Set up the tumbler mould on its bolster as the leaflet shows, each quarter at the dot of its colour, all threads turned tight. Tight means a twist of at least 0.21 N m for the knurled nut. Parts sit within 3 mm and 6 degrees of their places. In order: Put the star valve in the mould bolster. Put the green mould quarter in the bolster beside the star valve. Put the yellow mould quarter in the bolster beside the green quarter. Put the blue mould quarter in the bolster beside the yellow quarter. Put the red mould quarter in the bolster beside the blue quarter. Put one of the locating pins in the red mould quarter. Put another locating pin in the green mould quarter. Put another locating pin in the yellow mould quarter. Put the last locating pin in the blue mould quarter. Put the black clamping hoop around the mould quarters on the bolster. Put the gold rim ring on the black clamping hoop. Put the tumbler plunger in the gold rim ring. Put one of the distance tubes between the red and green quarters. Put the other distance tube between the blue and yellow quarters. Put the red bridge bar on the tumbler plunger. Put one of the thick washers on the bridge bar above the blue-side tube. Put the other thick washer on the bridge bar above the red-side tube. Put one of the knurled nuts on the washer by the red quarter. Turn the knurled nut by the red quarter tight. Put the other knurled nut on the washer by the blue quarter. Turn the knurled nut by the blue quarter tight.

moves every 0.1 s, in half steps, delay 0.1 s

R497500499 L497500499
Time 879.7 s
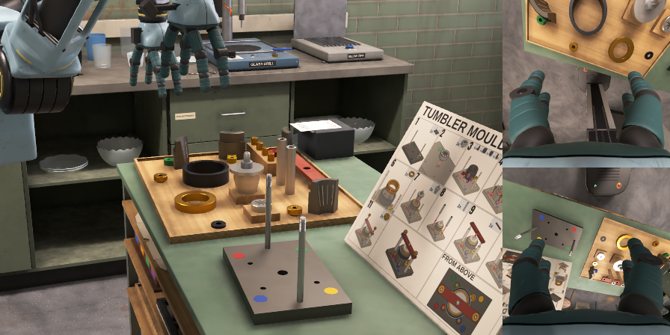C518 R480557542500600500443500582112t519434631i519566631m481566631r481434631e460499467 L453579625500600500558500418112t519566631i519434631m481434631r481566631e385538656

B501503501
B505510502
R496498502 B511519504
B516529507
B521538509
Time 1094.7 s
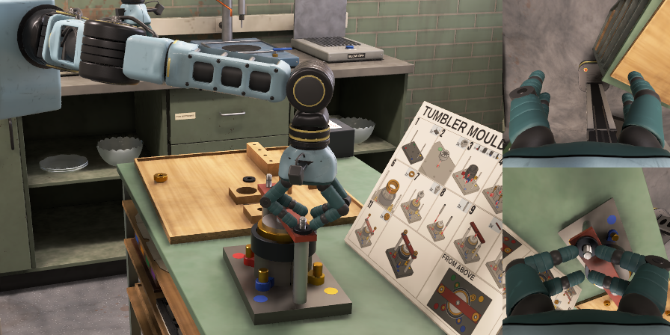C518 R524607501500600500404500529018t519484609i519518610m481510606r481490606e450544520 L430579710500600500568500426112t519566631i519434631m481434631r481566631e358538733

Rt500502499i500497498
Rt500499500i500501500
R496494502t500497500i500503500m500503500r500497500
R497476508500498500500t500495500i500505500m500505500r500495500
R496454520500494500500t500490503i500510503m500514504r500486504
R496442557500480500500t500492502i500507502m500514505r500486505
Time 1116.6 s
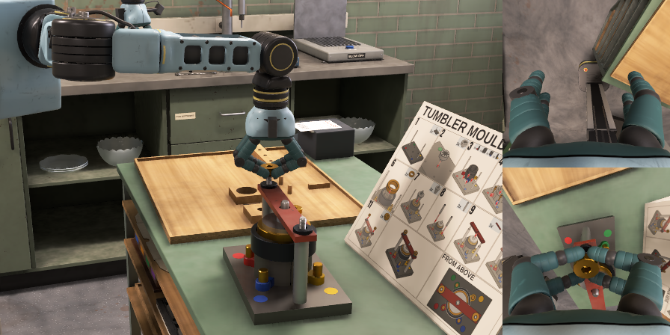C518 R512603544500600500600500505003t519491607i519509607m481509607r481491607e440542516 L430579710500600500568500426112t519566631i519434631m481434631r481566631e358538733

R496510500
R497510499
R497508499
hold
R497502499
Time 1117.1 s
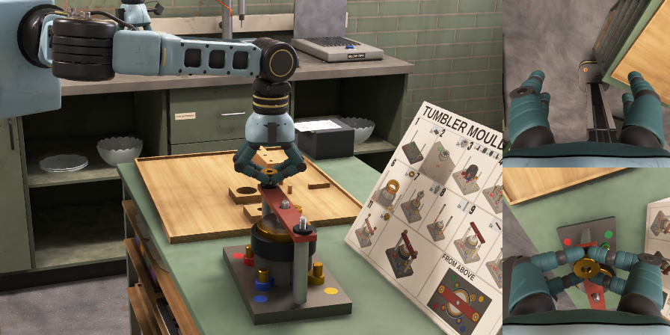C518 R512606544500600500600500505003t519490607i519509607m481509607r481491607e441542516 L430579710500600500568500426112t519566631i519434631m481434631r481566631e358538733

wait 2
R497500499500508500500
R497500499500520500500
R497500499500546500500
R497500499500574500500
R497500499502606499500e500502500
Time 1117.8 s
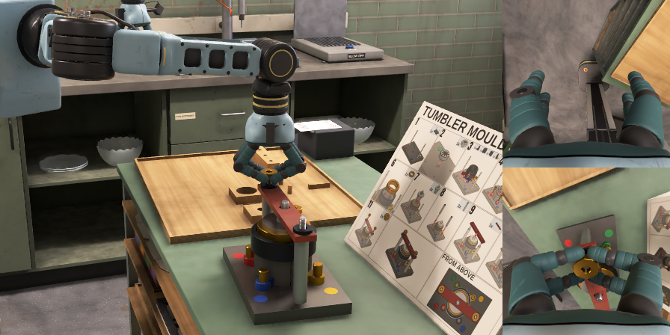C518 R512606544500600500600500499003t519491607i519509607m481509607r481491607e441542516 L430579710500600500568500426112t519566631i519434631m481434631r481566631e358538733

R497500499502632499500
R497500499502650499500
R497500499500658500500i500490493m500490493r500510493
R497500499500662500500e503498501
R496500500500662500500
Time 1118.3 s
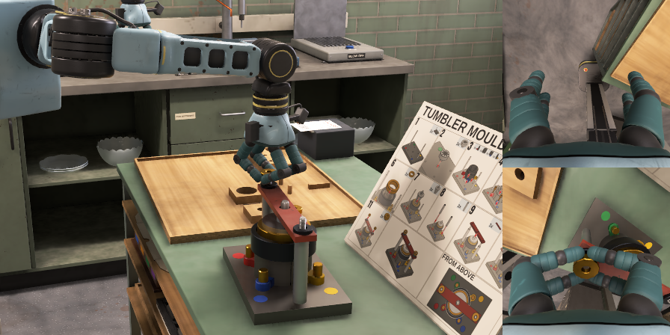C518 R511606544500600500562500422002t519490607i519509607m481509607r481491607e441541516 L430579710500600500568500426112t519566631i519434631m481434631r481566631e358538733

R496500500500662500500
R496500500500662500500e501494502
R496500500500662500500
R496500502499662498500e500500500
R498500501500664500500
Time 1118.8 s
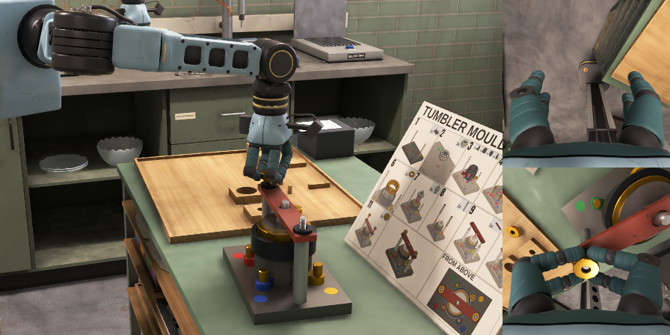C518 R511606544500600500459500409002t519490607i519509607m481509607r481491607e441540516 L430579710500600500568500426112t519566631i519434631m481434631r481566631e358538733

R498500501500664500500
R498500501500664500500
R498500501500662500500e504494503
R498500501500662500500
R497500499500662500500
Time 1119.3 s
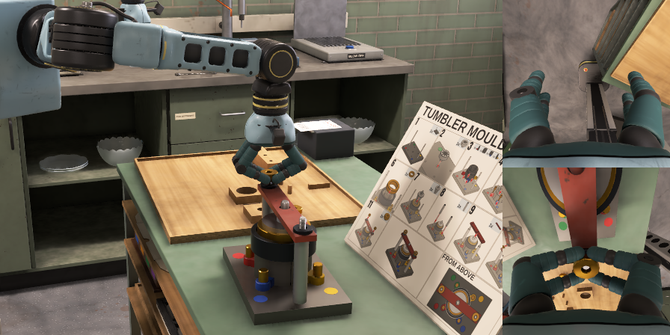C518 R511606544500600500400500495002t519491607i519509607m481509607r481491607e441538517 L430579710500600500568500426112t519566631i519434631m481434631r481566631e358538733

R497500499500662500500e503498501
R497500499500662500500
R497500499500662500500
R497500499500662500500e504494503
R497500499500664500500
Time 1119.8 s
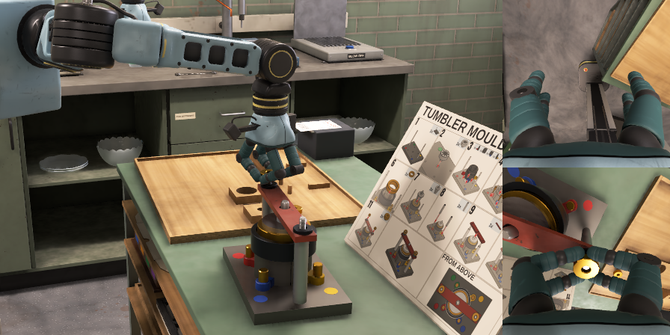C518 R511606544500600500450500587002t519491607i519509607m481509607r481491607e441537517 L430579710500600500568500426112t519566631i519434631m481434631r481566631e358538733

R497500499500664500500
R497500499500664500500e504494503
R497500499500654500500
R497500499500614500500
hold
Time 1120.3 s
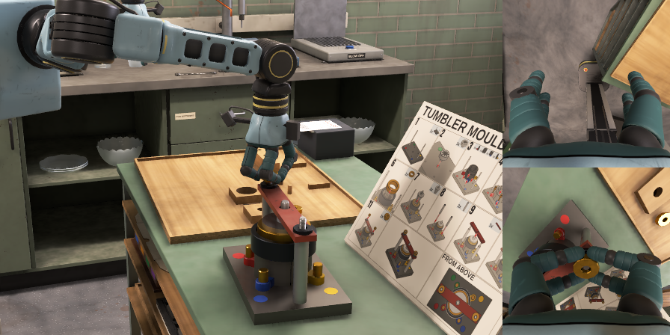C518 R512606544500600500554500584002t519491607i519509607m481509607r481491607e441535517 L430579710500600500568500426112t519566631i519434631m481434631r481566631e358538733

hold
hold
hold
hold
Rt500506497i500491494r500509494
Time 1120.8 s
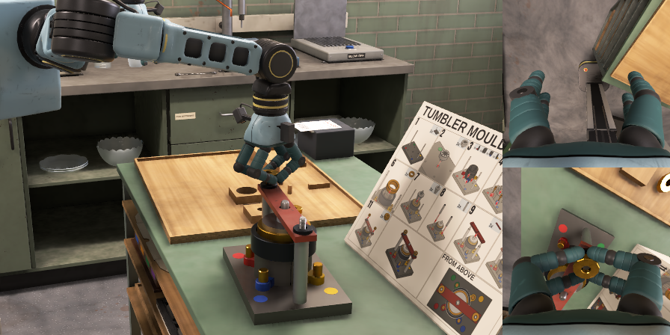C518 R512606544500600500576500566002t519491607i519509607m481509607r481491607e441535517 L430579710500600500568500426112t519566631i519434631m481434631r481566631e358538733

R497500499500494500500t500503498i500495496m500494496r500505496
R497500499500476500500t500497501i500502500m500502500r500497500
R497502499500452500500t500493502i500508502m500508502r500492502
R498500501500412500500t500492502i500508502m500509502r500492502e501512497
R498500501500376500500t500493502i500508502m500508502r500492502
R498496501500352500500i500506501r500495501
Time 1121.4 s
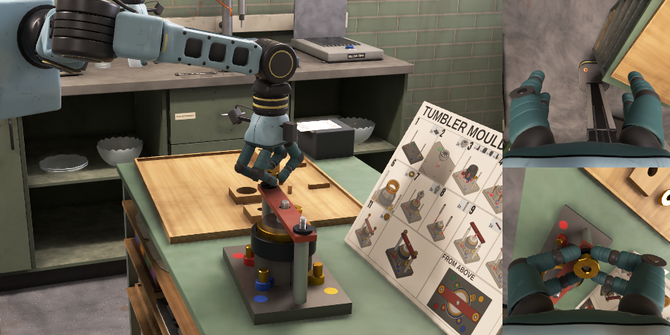C518 R512606544500600500560500580014t519485609i519514608m481514608r481486608e441535517 L430579710500600500568500426112t519566631i519434631m481434631r481566631e358538733

R496494502500342500500t500499500i500502500m500501500r500498500
R496494502500338500500t500501500i500499500r500501500e499508498
R496494502500336500500r500501500
R496494500500336500500
R496494500500336500500e498514496
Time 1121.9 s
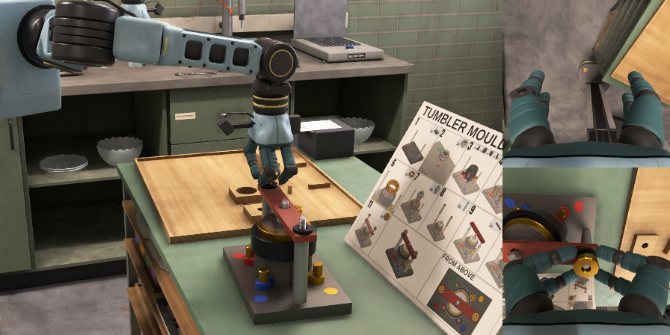C518 R512606544500600500461500592020t519482609i519518609m481518609r481482609e441537517 L430579710500600500568500426112t519566631i519434631m481434631r481566631e358538733

R497496499500336500500
R497496499500334500500
R497498499500334500500
R496498500500336500500e499510498
R496498502500336500500
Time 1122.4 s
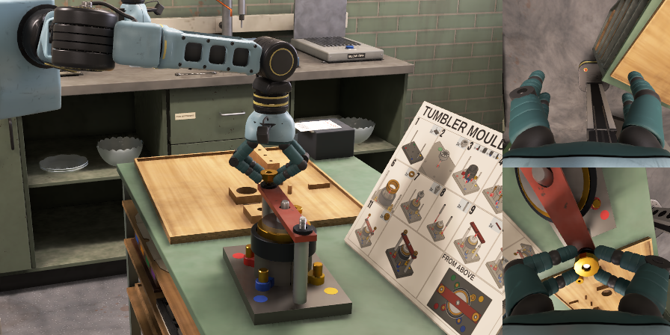C518 R512605544500600500400500506019t519482609i519517609m481518609r481482609e441538517 L430579710500600500568500426112t519566631i519434631m481434631r481566631e358538733

R496498502499336498500
R498498501499336498500
R497498499502336499500e499508498
R497498499500336500500
R497498499500336500500
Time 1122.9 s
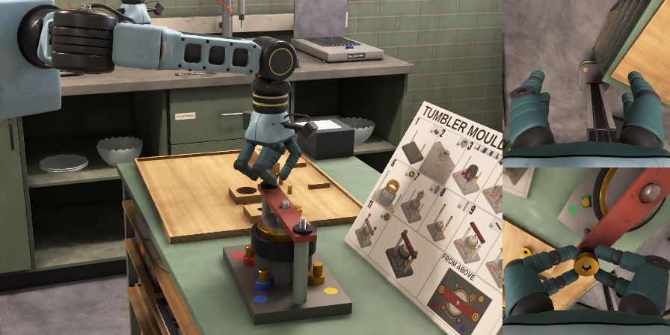C518 R511605544500600500450500413019t519482609i519517609m481518609r481482609e441539516 L430579710500600500568500426112t519566631i519434631m481434631r481566631e358538733

R496500500500334500500e502512499
R496498502500334500500
R496498502500334500500
R497498499500336500500
R497498499500336500500e503504501
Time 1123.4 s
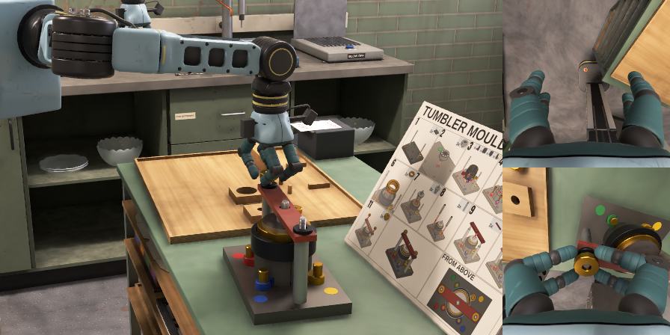C518 R511605544500600500556500417019t519482609i519517609m481518609r481482609e440541516 L430579710500600500568500426112t519566631i519434631m481434631r481566631e358538733

R497498499500344500500
R497498499500386500500
R497498499500434500500
R497498499500472500500
hold
